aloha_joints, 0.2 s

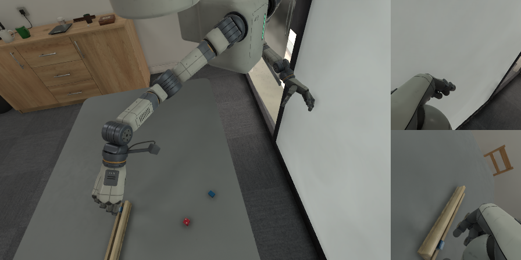R joints -47 56 83 51 52 -56 -29, 42 -790 812, -27 -22 -94, 62 -78 0, 23, tips 15 20 125, 15 73 125, 6 44 74, -10 40 66, -21 39 59. L joints -27 26 -27 120 0 -24 73, 318 19 690, 20 -76 -62, -97 -25 -1, 96, tips 15 12 123, 21 -106 124, 4 -106 125, -13 -107 122, -28 -104 102. Torso joints 470. Camera 439 -810 1365, -48 49 -72, 79 59 -13
[-0.473, 0.447, -0.468, 2.102, 0.007, -0.425, 1.270, 1.00, 0.015, 0.012, 0.123, 0.021, -0.106, 0.124, 0.004, -0.106, 0.125, -0.013, -0.107, 0.122, -0.028, -0.104, 0.102, -0.826, 0.982, 1.454, 0.881, 0.903, -0.970, -0.511, 0.24, 0.015, 0.020, 0.125, 0.015, 0.073, 0.125, 0.006, 0.044, 0.074, -0.010, 0.040, 0.066, -0.021, 0.039, 0.059, 0.470]

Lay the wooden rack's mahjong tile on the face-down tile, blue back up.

[-0.473, 0.447, -0.468, 2.102, 0.006, -0.425, 1.270, 1.00, 0.015, 0.012, 0.123, 0.021, -0.106, 0.124, 0.004, -0.106, 0.125, -0.013, -0.107, 0.122, -0.028, -0.104, 0.102, -0.807, 0.989, 1.436, 0.848, 0.908, -0.948, -0.528, 0.16, 0.015, 0.026, 0.125, 0.015, 0.069, 0.125, 0.006, 0.044, 0.075, -0.010, 0.040, 0.067, -0.021, 0.038, 0.059, 0.470]
